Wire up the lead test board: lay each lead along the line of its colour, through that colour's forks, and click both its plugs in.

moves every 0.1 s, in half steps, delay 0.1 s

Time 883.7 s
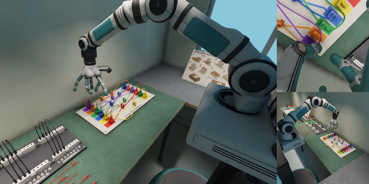C532 R439607416502599487424494436071t500486647i595469641m512517648r444577643l457486650e518498382

Ri483505506r510486505l507503501
Ri483505505m498497499r511486504l509503500
Ri483506504r511486503l510504499
Ri483506503r511486502l511504499
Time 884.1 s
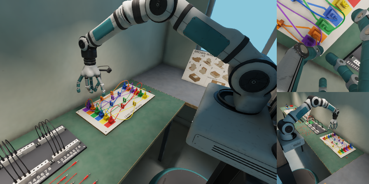C532 R439607416502599487424494436050t500488647i575476649m507510646r456560650l465489652e518498382

Ri483506502r509487501l511504498
Ri484505501r508488501l511503498
R504498502i485505500r507489500l512504497
R509498513502502500500i486504500r507490500l511503497
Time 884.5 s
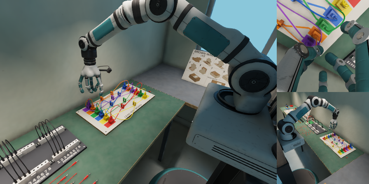C532 R439607416502599487424494436037t500488647i555482652m507510646r468545652l478493650e518498382

R517498528502508500500i488504500r507490500
R527498551504514500500i488504500r507491500
R537500572506518501500i488504499r507491499
R543504589506522501500i488504498r507490498
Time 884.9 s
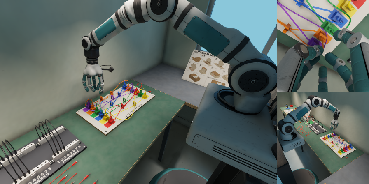C532 R442607422502599489420495440027t500488647i539487653m507510646r476533652l487496648e520497385

R546510597506524501500i488504498r507490498
R548516600508524501500i488504498r507491498
R548522598508526499500i489504498r507491498
R547526593508524499500i488504497r507491497
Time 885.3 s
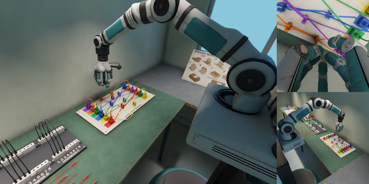C532 R452610443500600493411497455018t500488647i525492651m507510646r484522650l487496648e524499393

R543530589508522499500i490503497r507491497
R538534576506520501500
R532538562506514501500
R523540547504508500500r501498499
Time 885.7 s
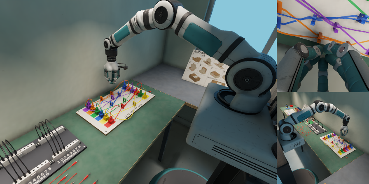C532 R461617462500600498404499471009t500488647i513496648m507510646r492512647l487496648e527507402

R517540534
R512536519
R507528511
R504516504
